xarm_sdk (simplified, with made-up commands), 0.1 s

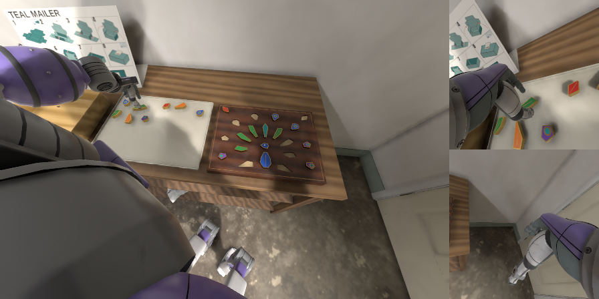R 401 -359 342, 1 0 -100, 99 -17 1, 96, tips 15 -12 123, 21 106 124, 4 106 125, -13 107 122. L 298 620 55, 0 0 -100, -60 -80 0, 25, tips 15 -19 124, 15 -75 125, 6 -44 74, -10 -40 66. Base. Head 37 62. Camera 137 39 515, 38 29 -88, 61 -79 0
right.set_servo_cartesian([401.3, -359.3, 341.8, 179.7, -0.1, 80.1])
right.set_gripper_position(850)
right.move_thumb(14.9, -12.0, 123.1)
right.move_index(21.1, 105.6, 124.2)
right.move_middle(3.9, 106.3, 125.3)
right.move_ring(-12.5, 106.7, 121.6)
left.set_servo_cartesian([298.2, 619.9, 54.6, 179.9, -0.2, -37.0])
left.set_gripper_position(223)
left.move_thumb(15.2, -19.2, 123.9)
left.move_index(14.9, -75.2, 125.2)
left.move_middle(6.4, -43.7, 73.9)
left.move_ring(-10.3, -40.1, 65.9)
base.move(0.0, 0.0, 0.0)
head.move(37.4, 61.8)

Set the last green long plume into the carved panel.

right.set_servo_cartesian([401.4, -359.4, 341.6, 179.7, -0.1, 80.1])
left.set_servo_cartesian([291.9, 631.4, 42.6, 179.9, -0.2, -33.5])
left.move_thumb(15.3, -19.0, 123.9)
left.move_index(14.8, -75.0, 125.2)
left.move_middle(6.4, -43.1, 73.2)
left.move_ring(-10.3, -40.2, 65.5)
head.move(37.3, 61.7)
